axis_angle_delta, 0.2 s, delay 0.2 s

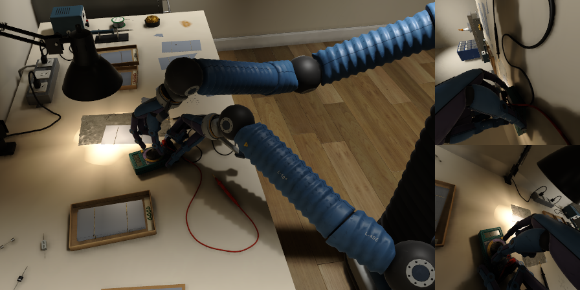R 984 -135 801, 3 16 -99, 82 -57 -7, 25, tips 16 13 144, 15 70 142, 6 36 77, -9 32 70. L 944 -144 770, 78 9 -62, -11 99 1, 49, tips 11 5 145, 15 -82 142, 7 -37 66, -9 -36 57. Camera 940 650 1515, -12 -72 -68, -99 17 0

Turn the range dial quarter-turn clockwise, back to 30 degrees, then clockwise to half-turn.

right position: -0.7 -0.5 1.5; rotation: -0.31 -0.53 0.79 7.0; gripper: 3.9; thumb: -0.1 -1.1 -0.1; index: 0.0 1.0 0.0; middle: 0.0 -0.1 0.3; ring: 0.0 -0.1 0.0
left position: -0.1 -0.1 0.1; rotation: -0.89 -0.43 -0.17 0.3; gripper: 6.0; thumb: 0.1 1.0 -0.2; index: 0.0 -0.9 0.0; middle: 0.0 0.1 0.4; ring: 0.0 0.2 0.4
